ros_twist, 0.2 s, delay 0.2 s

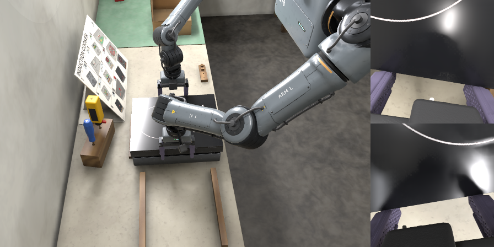R 375 -305 863, 0 -2 -100, 99 -12 0, 94. L 411 -1 861, 0 2 -100, -99 12 0, 94. Base. Camera 536 810 1900, -13 -67 -73, -98 19 0

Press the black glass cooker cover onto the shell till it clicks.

right_twist: {linear: {x: 0.003, y: 0.000, z: -0.033}, angular: {x: 0.03, y: -0.01, z: 0.00}}
right_gripper: {position: 0.094}
left_twist: {linear: {x: 0.001, y: -0.001, z: -0.028}, angular: {x: 0.00, y: 0.00, z: 0.00}}
left_gripper: {position: 0.094}
cmd_vel: {linear: {x: 0.000, y: 0.000}, angular: {z: 0.00}}
